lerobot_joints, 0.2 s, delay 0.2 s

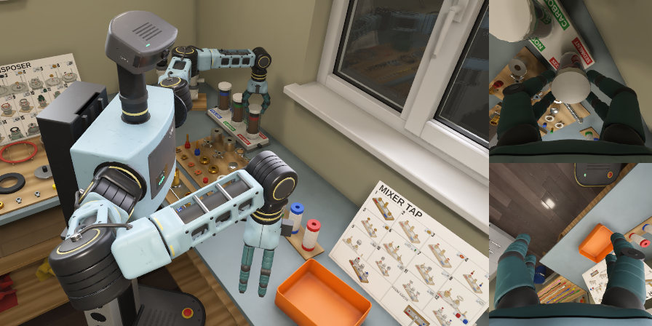R joints 146 60 -122 110 -59 99 135, 401 -265 402, 0 0 -100, 0 100 0, 112, tips 19 -66 131, 19 66 131, -19 66 131, -19 -66 131. L joints 102 107 -105 77 87 -87 158, 271 682 177, 0 0 -100, 99 13 0, 43, tips 19 30 130, 19 -29 131, -19 -30 131, -19 31 131. Torso joints 720. Base. Camera 411 -782 1061, -8 77 -63, 98 17 8
{"right_j1.pos": 146.3, "right_j2.pos": 59.7, "right_j3.pos": -122.0, "right_j4.pos": 110.0, "right_j5.pos": -59.4, "right_j6.pos": 98.8, "right_j7.pos": 134.9, "right_grip.pos": 100, "right_thumb_x.pos": 18.6, "right_thumb_y.pos": -65.8, "right_thumb_z.pos": 131.2, "right_index_x.pos": 18.6, "right_index_y.pos": 65.7, "right_index_z.pos": 131.2, "right_middle_x.pos": -18.6, "right_middle_y.pos": 65.7, "right_middle_z.pos": 131.2, "right_ring_x.pos": -18.6, "right_ring_y.pos": -65.7, "right_ring_z.pos": 131.2, "left_j1.pos": 102.3, "left_j2.pos": 106.7, "left_j3.pos": -104.7, "left_j4.pos": 76.8, "left_j5.pos": 87.1, "left_j6.pos": -86.5, "left_j7.pos": 157.9, "left_grip.pos": 38, "left_thumb_x.pos": 19.4, "left_thumb_y.pos": 29.6, "left_thumb_z.pos": 130.5, "left_index_x.pos": 18.6, "left_index_y.pos": -29.3, "left_index_z.pos": 130.7, "left_middle_x.pos": -18.6, "left_middle_y.pos": -29.7, "left_middle_z.pos": 130.7, "left_ring_x.pos": -18.6, "left_ring_y.pos": 31.1, "left_ring_z.pos": 130.9, "t1.pos": 719.6, "forward.pos": 0.0, "left.pos": 0.0, "turn_left.pos": 0.0}

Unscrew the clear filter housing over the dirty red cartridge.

{"right_j1.pos": 146.4, "right_j2.pos": 59.5, "right_j3.pos": -121.9, "right_j4.pos": 109.8, "right_j5.pos": -59.2, "right_j6.pos": 98.9, "right_j7.pos": 134.9, "right_grip.pos": 100, "right_thumb_x.pos": 18.6, "right_thumb_y.pos": -65.8, "right_thumb_z.pos": 131.2, "right_index_x.pos": 18.6, "right_index_y.pos": 65.7, "right_index_z.pos": 131.2, "right_middle_x.pos": -18.6, "right_middle_y.pos": 65.7, "right_middle_z.pos": 131.2, "right_ring_x.pos": -18.6, "right_ring_y.pos": -65.7, "right_ring_z.pos": 131.2, "left_j1.pos": 102.4, "left_j2.pos": 106.9, "left_j3.pos": -104.6, "left_j4.pos": 76.9, "left_j5.pos": 87.2, "left_j6.pos": -86.6, "left_j7.pos": 132.8, "left_grip.pos": 55, "left_thumb_x.pos": 18.5, "left_thumb_y.pos": 39.6, "left_thumb_z.pos": 130.5, "left_index_x.pos": 18.6, "left_index_y.pos": -39.8, "left_index_z.pos": 130.8, "left_middle_x.pos": -18.6, "left_middle_y.pos": -39.1, "left_middle_z.pos": 130.7, "left_ring_x.pos": -18.6, "left_ring_y.pos": 39.1, "left_ring_z.pos": 131.0, "t1.pos": 718.4, "forward.pos": 0.0, "left.pos": -0.1, "turn_left.pos": 0.0}
